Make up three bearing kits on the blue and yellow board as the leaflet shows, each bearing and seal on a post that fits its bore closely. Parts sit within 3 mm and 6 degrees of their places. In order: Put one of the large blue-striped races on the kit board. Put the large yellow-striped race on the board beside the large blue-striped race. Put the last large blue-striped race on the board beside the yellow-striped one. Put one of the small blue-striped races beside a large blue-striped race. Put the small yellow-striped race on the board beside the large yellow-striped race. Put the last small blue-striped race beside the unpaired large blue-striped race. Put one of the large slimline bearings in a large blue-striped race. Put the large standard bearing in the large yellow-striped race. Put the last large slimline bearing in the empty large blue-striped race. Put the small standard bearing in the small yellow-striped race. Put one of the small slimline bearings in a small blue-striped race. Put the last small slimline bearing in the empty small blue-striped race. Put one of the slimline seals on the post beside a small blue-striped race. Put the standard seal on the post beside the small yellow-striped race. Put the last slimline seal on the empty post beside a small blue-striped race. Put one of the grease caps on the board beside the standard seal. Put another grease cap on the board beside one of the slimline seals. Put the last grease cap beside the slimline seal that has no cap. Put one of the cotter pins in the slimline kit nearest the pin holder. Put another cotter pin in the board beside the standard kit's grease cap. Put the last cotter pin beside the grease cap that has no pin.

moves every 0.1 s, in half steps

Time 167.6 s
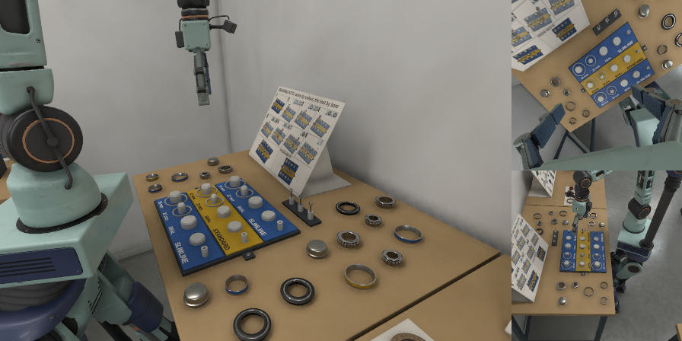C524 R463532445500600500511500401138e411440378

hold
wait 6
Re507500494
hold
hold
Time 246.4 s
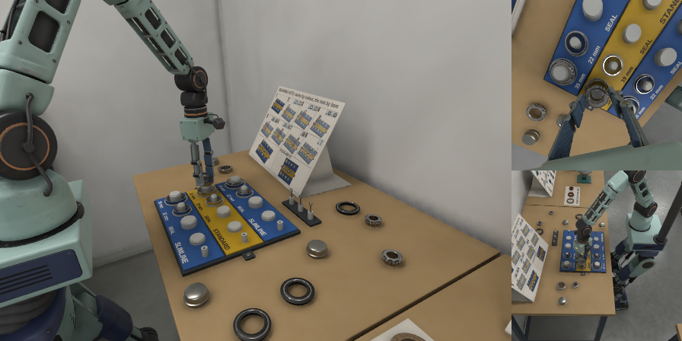C524 R453590456500600500468500405052e419456407

R500512498
R500518498
R500522500
R500524500
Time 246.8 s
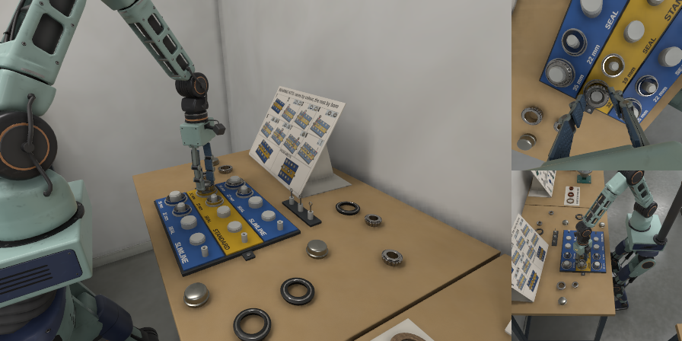C524 R453594455500600499468499405052e420457409

R500520500
R500514500
R500506500
hold
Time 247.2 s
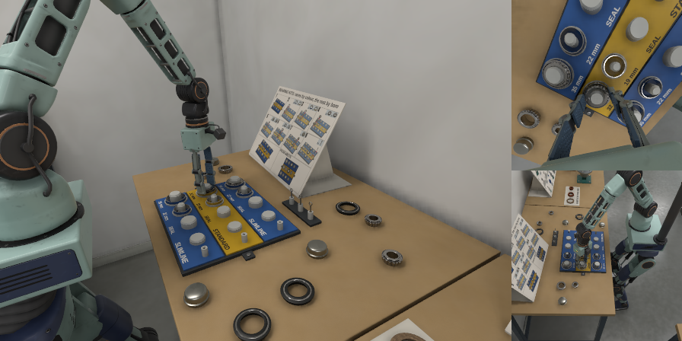C524 R453597455500600500468500405052e421459411

R500502500500500500500
hold
R500502500500500500510
hold
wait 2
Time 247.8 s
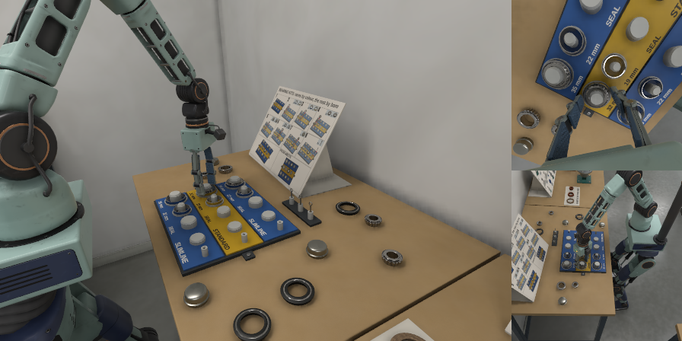C524 R453597455500600500468500405062e421459411

R500496502
R501480506
R504464516
R510460543
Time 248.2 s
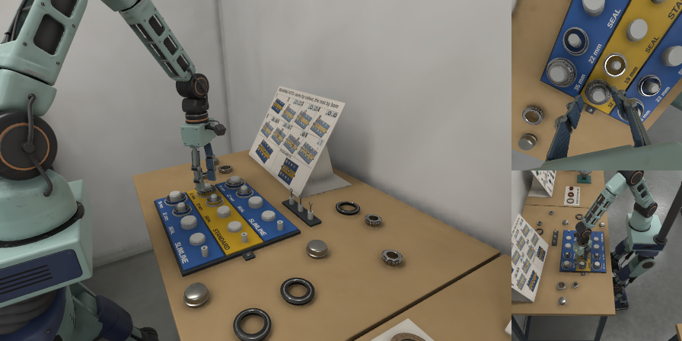C524 R453593457500600500468500405062e420457409

R518466574500500500505
R520480594
R522492600
R522498602
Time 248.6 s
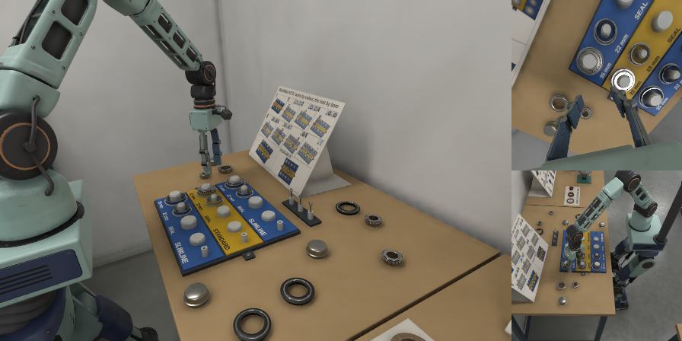C524 R458588476500600500468500405062e421464417

R524504601
R522516600
R519526590
R513534563
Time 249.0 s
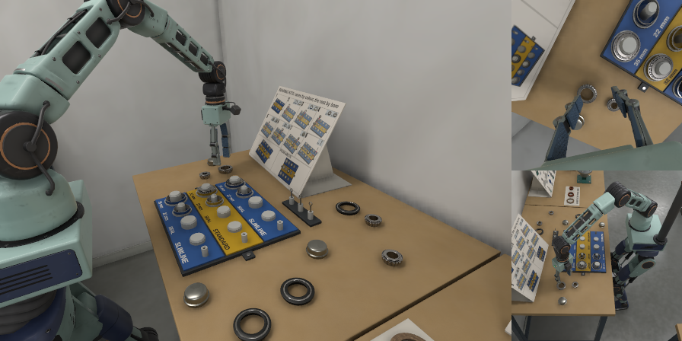C524 R462591497500600499468499405067e425480430

R507534531
R503524512
R501514504
hold
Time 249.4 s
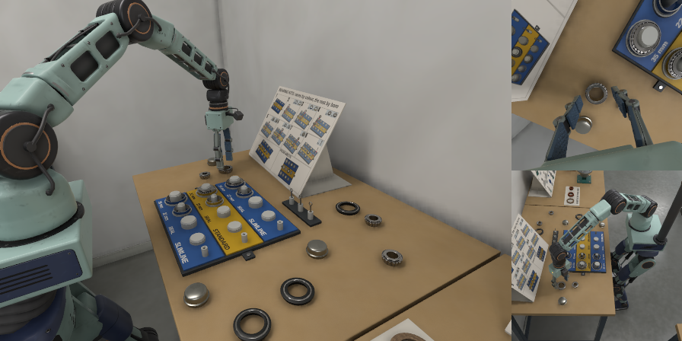C524 R463596501500600500468500405067e426485433

R500502500
hold
hold
hold
R500508502
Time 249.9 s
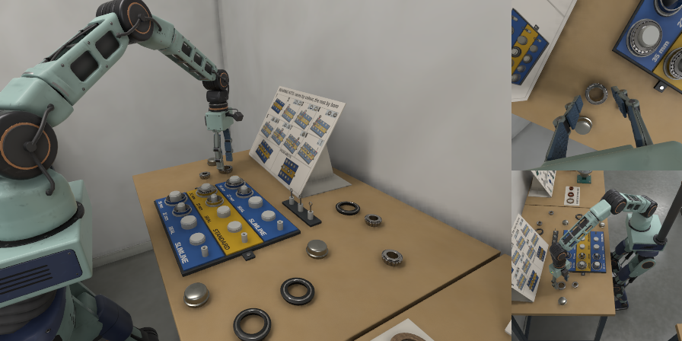C524 R463597501500600500468500405068e426485433

R499518502
R499522502
R500518500
R500512500
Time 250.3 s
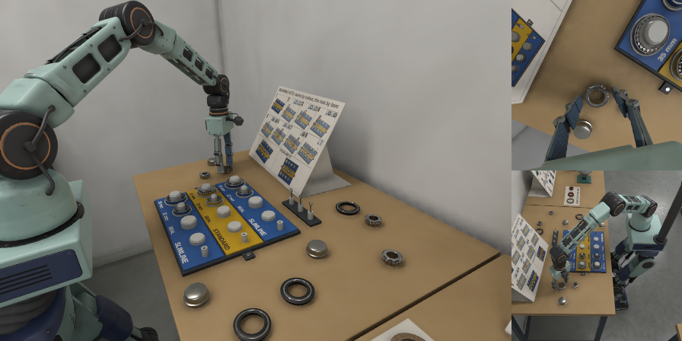C524 R463601502500600500468500405067e427487435

R500508500
hold
hold
R500498500500500500478
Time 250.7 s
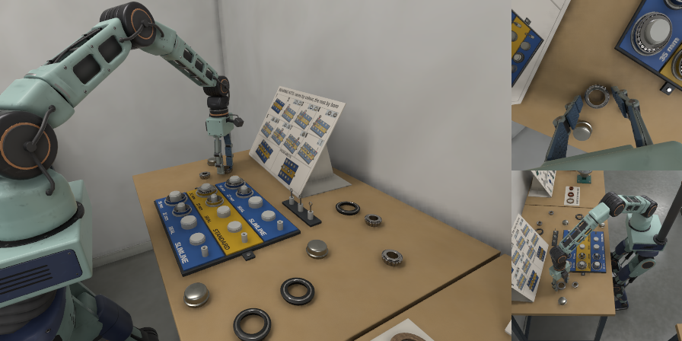C524 R463602502500600500468500405067e427488435

hold
R500500500
hold
hold
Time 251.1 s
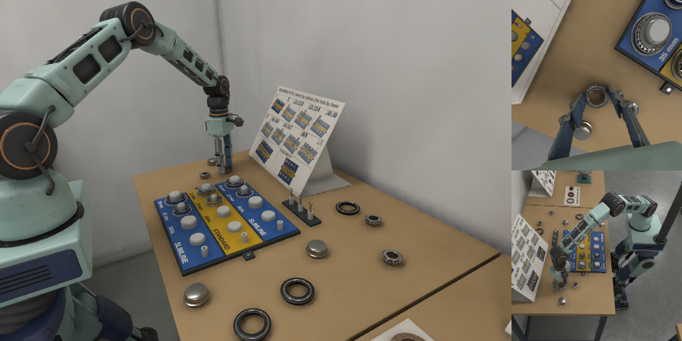C524 R463601502500600500468500405053e427488435

hold
hold
R500502500500500500490
hold
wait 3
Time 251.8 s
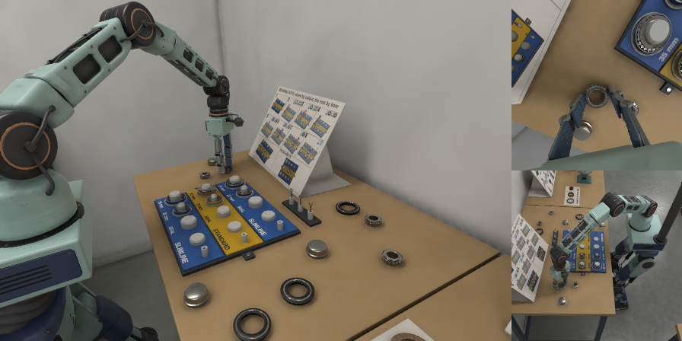C524 R463601502500600500468500405053e427488435

R500480498
R497458495
R487436478
R475428457
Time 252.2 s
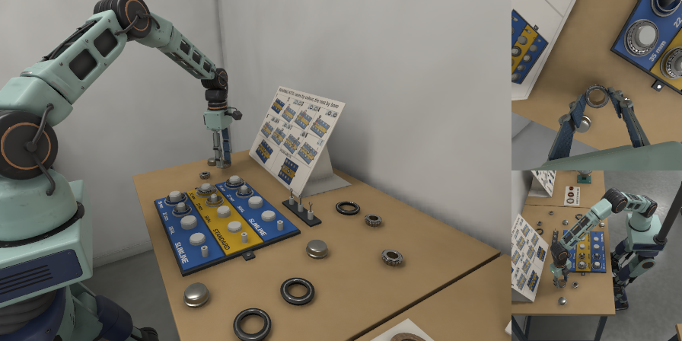C524 R462594500500600500468500405053e425482432

R463442433
R456464418
R453484413
R453494413
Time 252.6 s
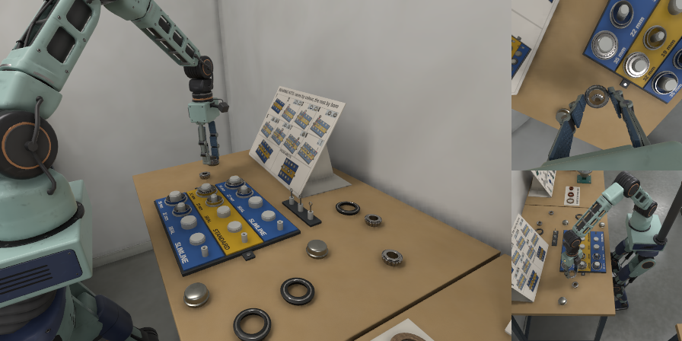C524 R453585483500600501468501405053e418465419

R453498413
R450498411
R450498411
R451500413
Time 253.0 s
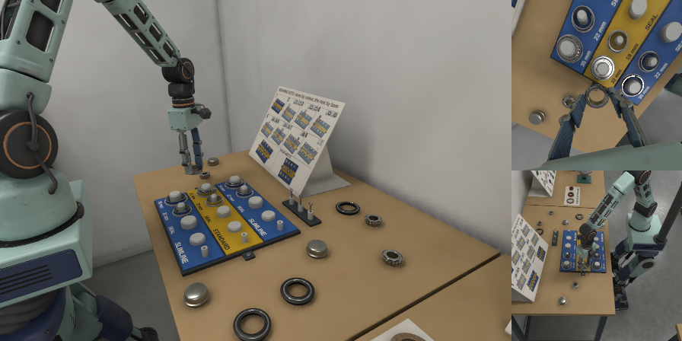C524 R442585464501600501468501405053e412454407

R453504413
R456508418
R468514442
R479520464
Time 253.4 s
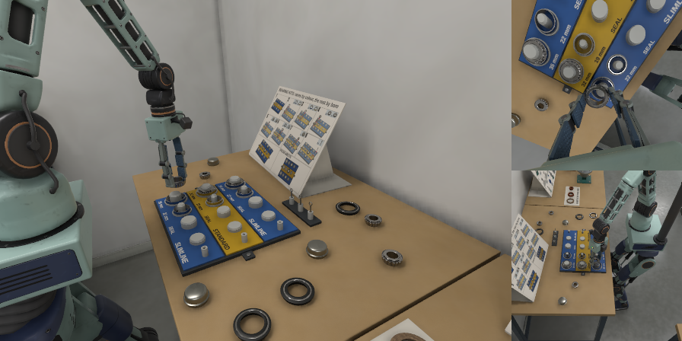C524 R433587447501600501468501405053e408448398

R490516484
R497510497
R500504500
R500502500
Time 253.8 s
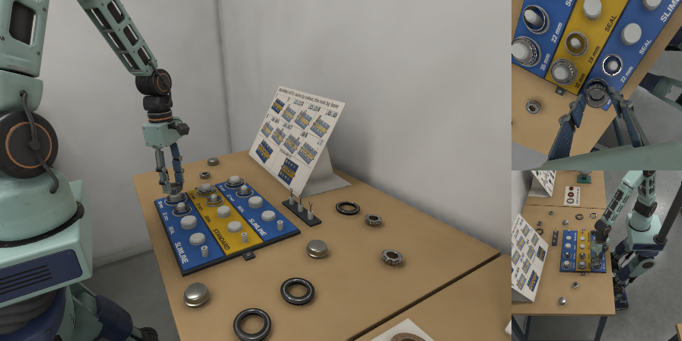C524 R432589445500600500468500405053e408449399

R500502500
hold
hold
hold
R500502500
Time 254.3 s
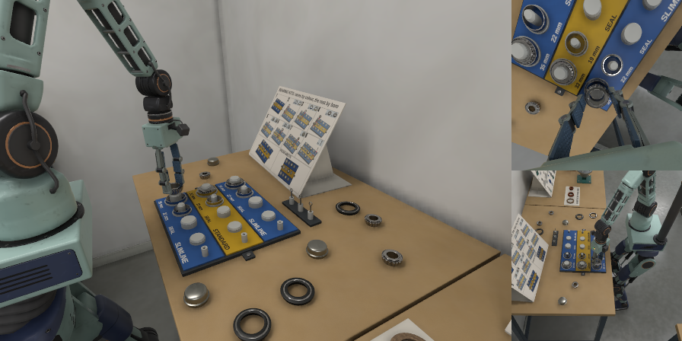C524 R432590445500600500468500405053e408449399

R500506500
R500512500
R500518500
R500522500
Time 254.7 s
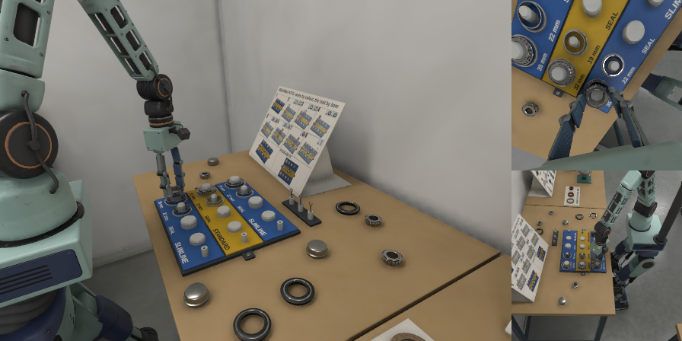C524 R432593445500600500468500405053e409450401

R500524500
R500520500
R500516500
hold
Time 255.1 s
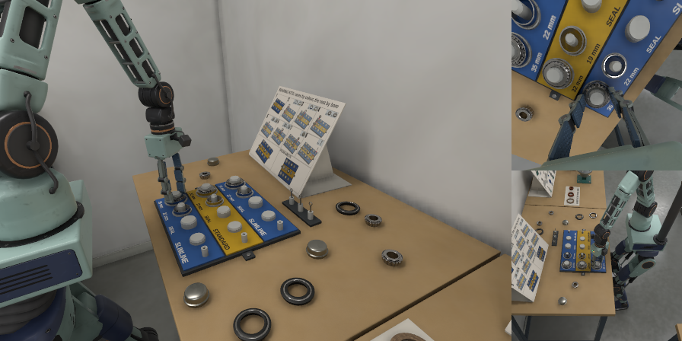C524 R432597445500600500468500405053e411452405

hold
R500502500500500500510
hold
hold
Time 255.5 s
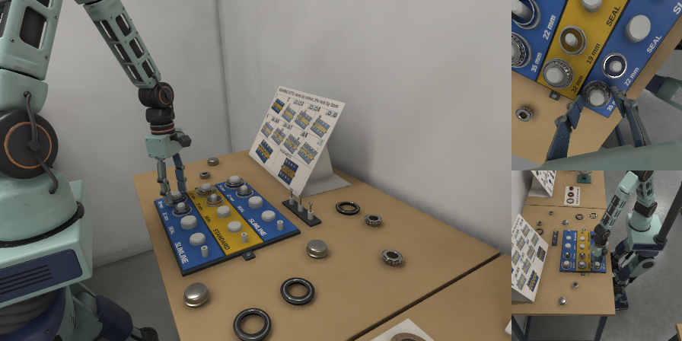C524 R432597445500600500468500405063e411452405

hold
R500496500
R501480506
R504462516
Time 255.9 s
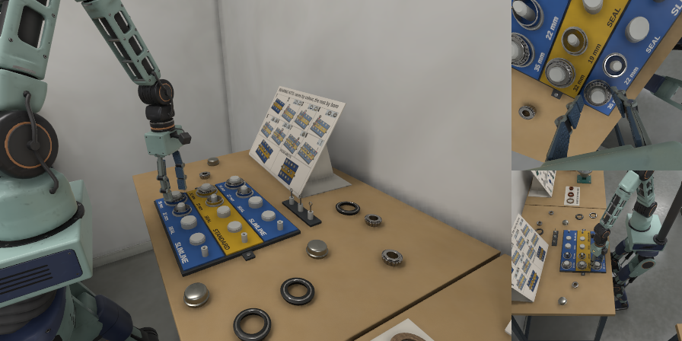C524 R432594446500600500468500405063e410451403

R513460544
R524466576500500500491
R531480595
R532490599
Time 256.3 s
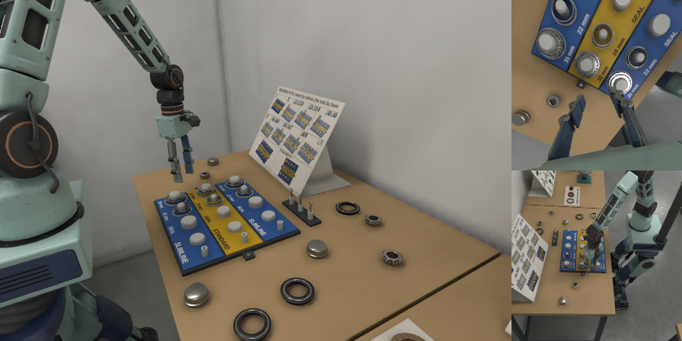C524 R437588462500600500468500405054e410453407

R532498601
R532504601
R532516599
R530526590
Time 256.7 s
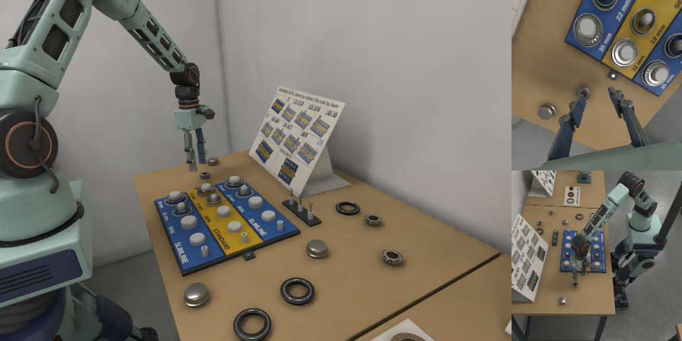C524 R444590484500600499468499405054e414464420

R521534563502500500500
R509536531
R502524510
R500512502
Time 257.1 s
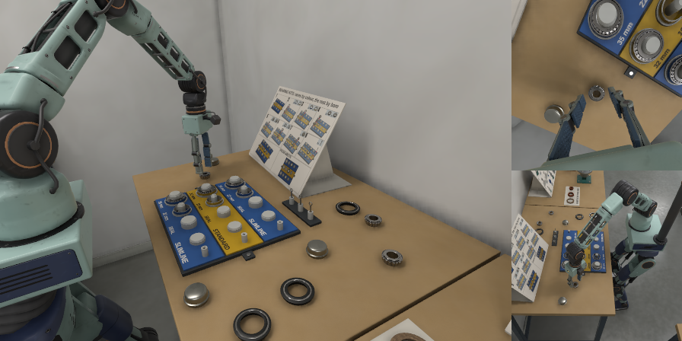C524 R446596491500600500468499405054e417473428

R500506500
hold
hold
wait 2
R498508500
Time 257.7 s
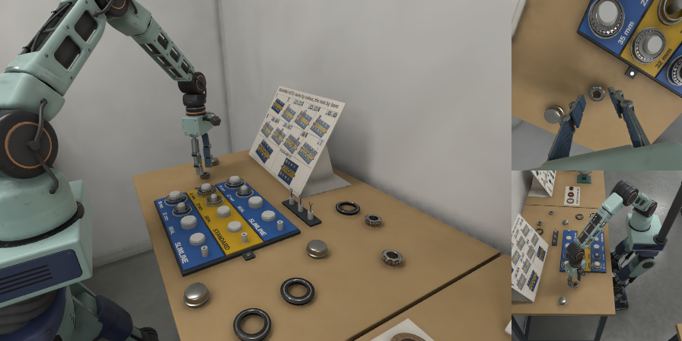C524 R446597491500600500468500405054e417473428

R496516501
R496520501e510510506
R500518500
R502512501
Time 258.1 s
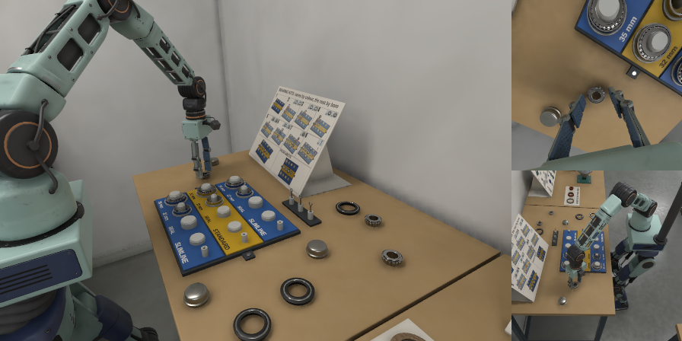C524 R446600491500600500468500405054e418475429

R500506500
hold
R500500500
R500500500500500500478
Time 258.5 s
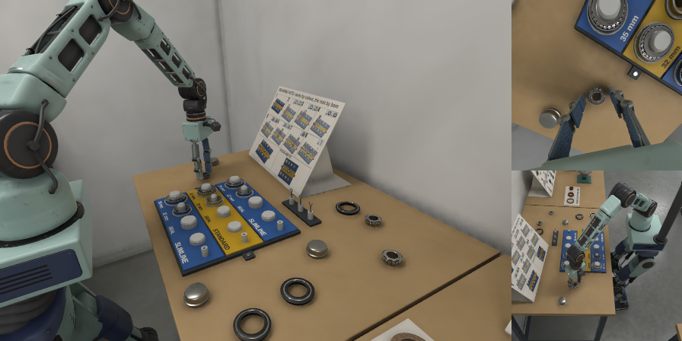C524 R446601491500600500468500405054e419475429

R500500500
hold
hold
hold
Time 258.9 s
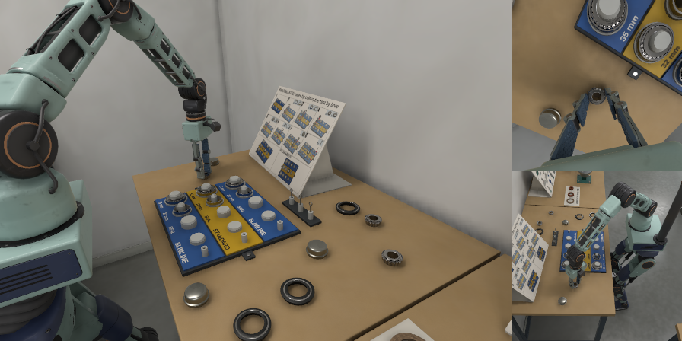C524 R445601491500600500468500405039e419475429

hold
hold
R500500500500500500490
hold
hold
